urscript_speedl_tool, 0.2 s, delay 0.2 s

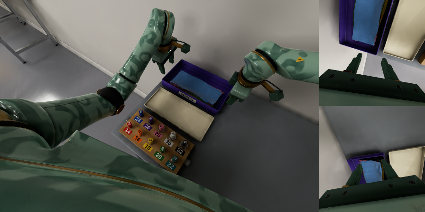R 291 431 308, 14 97 19, -58 24 -78, 56. L 35 430 472, 15 97 19, -58 24 -78, 57. Base. Camera 578, 0 86 52, 100 0 0

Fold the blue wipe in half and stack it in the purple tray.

speedl(in_tool([0.101, 0.000, -0.041, -0.02, 0.01, -0.01]), a=5) # right
rq_move(62) # right
speedl(in_tool([-0.066, 0.042, -0.055, -0.01, 0.03, -0.01]), a=5) # left
rq_move(61) # left
set_base([0.000, 0.000, 0.00])
